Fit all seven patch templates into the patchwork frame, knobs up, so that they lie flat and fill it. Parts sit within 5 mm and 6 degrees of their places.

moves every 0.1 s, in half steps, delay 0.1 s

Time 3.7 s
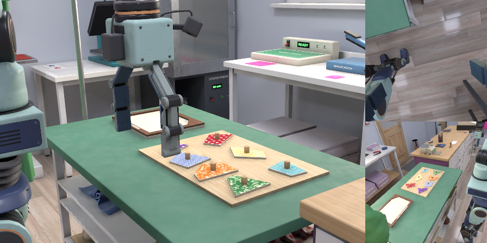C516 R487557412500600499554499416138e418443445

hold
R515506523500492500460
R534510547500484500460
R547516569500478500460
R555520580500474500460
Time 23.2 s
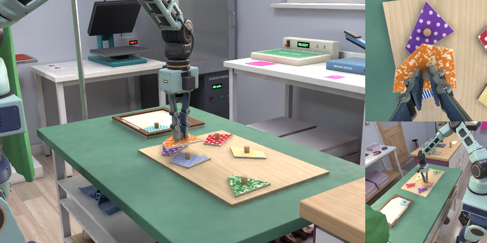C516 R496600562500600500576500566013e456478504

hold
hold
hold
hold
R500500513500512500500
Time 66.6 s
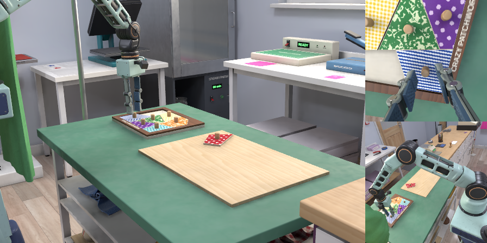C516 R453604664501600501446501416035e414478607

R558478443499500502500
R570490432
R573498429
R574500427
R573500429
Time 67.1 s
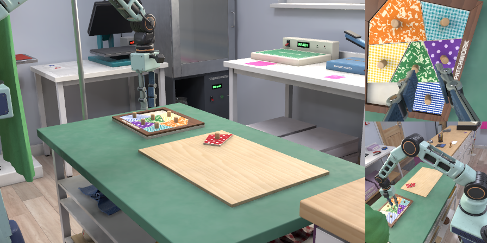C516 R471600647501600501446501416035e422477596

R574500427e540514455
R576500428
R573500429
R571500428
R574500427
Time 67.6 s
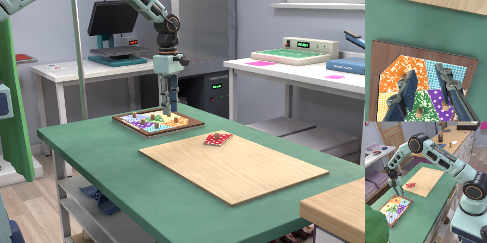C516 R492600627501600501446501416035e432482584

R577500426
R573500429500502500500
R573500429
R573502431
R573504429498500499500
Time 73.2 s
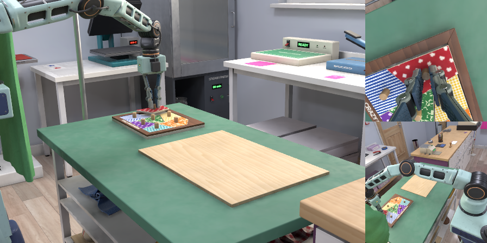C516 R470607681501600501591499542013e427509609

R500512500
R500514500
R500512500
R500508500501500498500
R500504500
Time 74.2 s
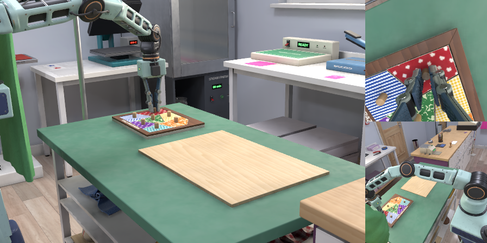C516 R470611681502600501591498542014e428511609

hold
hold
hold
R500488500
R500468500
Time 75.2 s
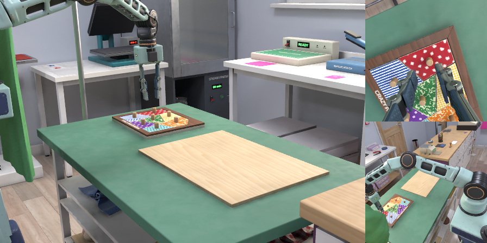C516 R467593676503600501590497542035e427490601

R439438430
R434454424e481410431
R432466419
R437478428
R450486445
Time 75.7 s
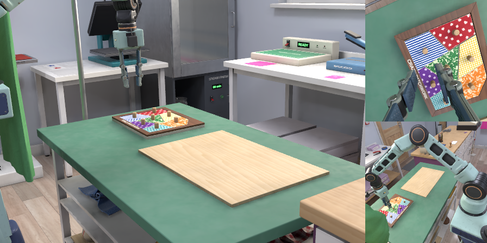C516 R450580656503600502590497543035e420464583

R469494467
R488500487
hold
hold
hold
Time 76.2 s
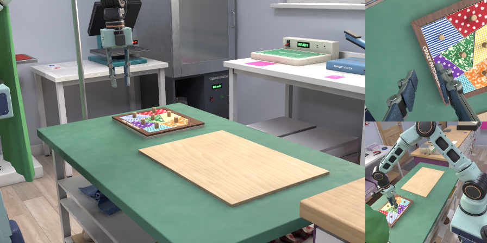C516 R444579650502600501590498543035e418461580

hold
hold
hold
hold
hold
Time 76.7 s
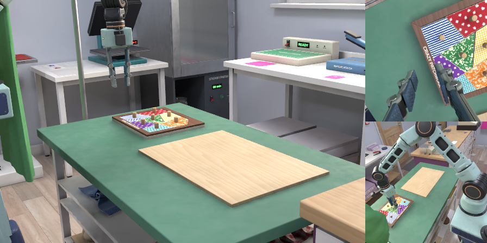C516 R444579650502600501590498543035e418461580

hold
hold
hold
hold
hold
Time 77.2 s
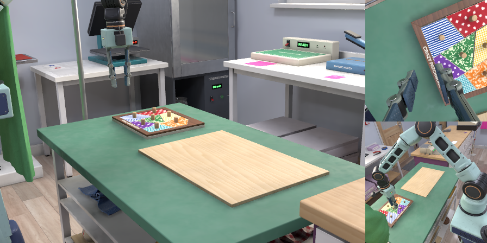C516 R444579650502600501590498543035e418461580

done
